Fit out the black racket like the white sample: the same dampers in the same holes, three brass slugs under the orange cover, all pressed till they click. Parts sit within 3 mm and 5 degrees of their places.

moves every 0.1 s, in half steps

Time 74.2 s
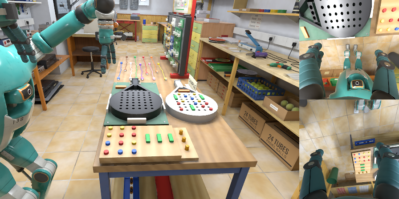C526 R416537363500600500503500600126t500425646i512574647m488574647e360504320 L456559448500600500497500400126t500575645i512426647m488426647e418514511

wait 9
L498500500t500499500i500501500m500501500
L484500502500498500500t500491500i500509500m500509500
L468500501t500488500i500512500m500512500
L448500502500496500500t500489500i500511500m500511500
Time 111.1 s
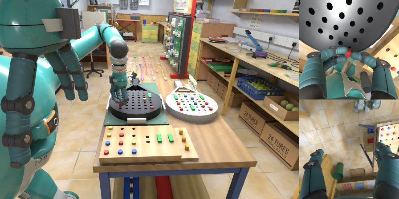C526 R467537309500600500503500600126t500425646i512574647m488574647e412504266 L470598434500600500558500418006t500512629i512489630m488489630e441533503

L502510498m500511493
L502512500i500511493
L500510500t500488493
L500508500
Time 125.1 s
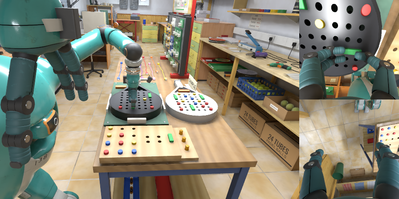C526 R467537309500600500503500600126t500425646i512574647m488574647e412503266 L484601441500600500512500401018t500520630i512484631m488486630e442536503

Lt500496500i500505500m500505500
Lt500496500i500505500m500505500
Lt500496500i500505500m500505500
Lt500495500i500505500m500505500
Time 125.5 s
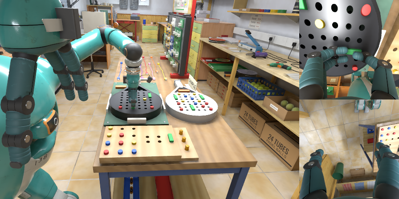C526 R467537309500600500503500600126t500425646i512574647m488574647e412503266 L484601441500600500512500401008t500516630i512490631m488492631e442536503

Lt500495500i500505500m500505500
Lt500495500i500505500
Lt500495500
Lt500495500
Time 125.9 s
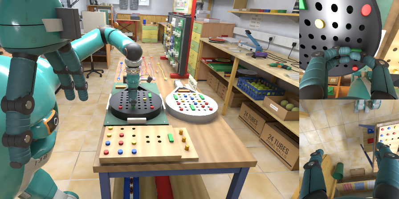C526 R467537309500600500503500600126t500425646i512574647m488574647e412503266 L484601441500600500512500401000t500509630i512495631m488496631e442536503

Lt500495500
Lt500498498i500503499m500502499
Lt500494495i500506497m500506497
Lt500491492i500509494m500509494
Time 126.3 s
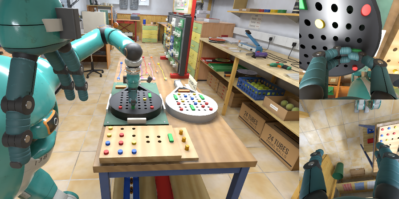C526 R467537309500600500503500600126t500425646i512574647m488574647e412503266 L484601441500600500512500401000t500506629i512497630m488497630e442536503

Lm500508495
L500504500t500496497i500503498m500503498
L500508500t500500501i500500501m500500501
L500510500t500502501i500498501m500498501
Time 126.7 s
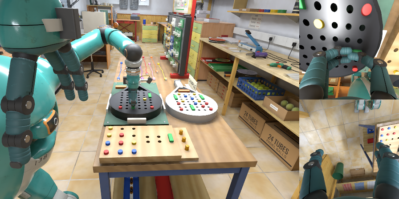C526 R467537309500600500503500600126t500425646i512574647m488574647e412503266 L484602441500600500512500401000t500506628i512498629m488498629e443536503

L500512500
L500514500t500497499i500502499m500502499
L500518500t500493496i500506497m500506497
L500520500t500491495i500508497m500508496
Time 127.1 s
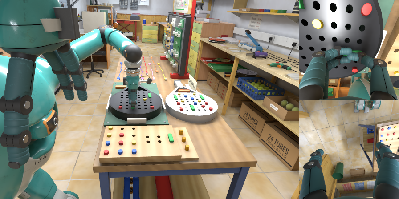C526 R467537308500600500503500600126t500425646i512574647m488574647e412503266 L484603441501600500512500401000t500504626i512499627m488498628e443537503

L498522502
L500520502
hold
L500520500
hold
L500518500
L500504500
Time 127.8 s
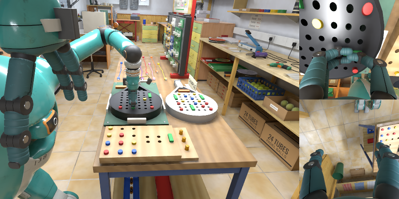C526 R467537308500600500503500600126t500425646i512574647m488574647e412503266 L484603441501600500512500401000t500504625i512500626m488499628e443537503

L500488500t500493497i500506499
L499476490500504502500t500497499i500501500m500502498
L495472476500508500500t500506502i500492501m500492501
L493480450500518500500t500514504i500487502m500487502e532484476
